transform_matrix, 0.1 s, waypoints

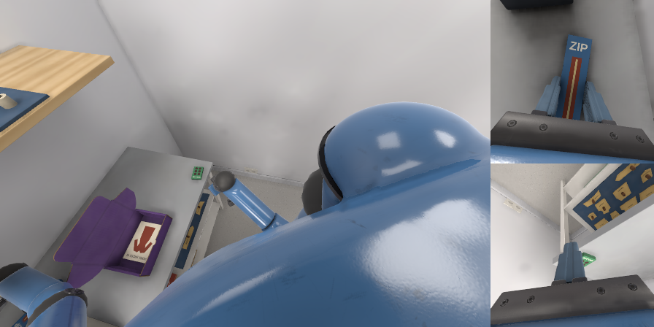R 443 -115 935, 41 7 -91, -17 99 0, 0. L 436 684 860, -21 45 -87, 90 43 0, 39. Base. Head -34 57. Camera 88 -39 1675, 45 -30 -84, -56 -83 0
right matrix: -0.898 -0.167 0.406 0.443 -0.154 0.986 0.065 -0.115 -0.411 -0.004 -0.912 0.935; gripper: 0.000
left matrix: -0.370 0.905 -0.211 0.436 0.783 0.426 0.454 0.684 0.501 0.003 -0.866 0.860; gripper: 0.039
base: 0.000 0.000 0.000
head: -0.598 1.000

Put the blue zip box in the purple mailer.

right matrix: -0.898 -0.168 0.406 0.443 -0.154 0.986 0.065 -0.114 -0.411 -0.004 -0.911 0.935; gripper: 0.001
left matrix: -0.374 0.903 -0.210 0.436 0.782 0.429 0.452 0.684 0.499 0.004 -0.867 0.862; gripper: 0.034
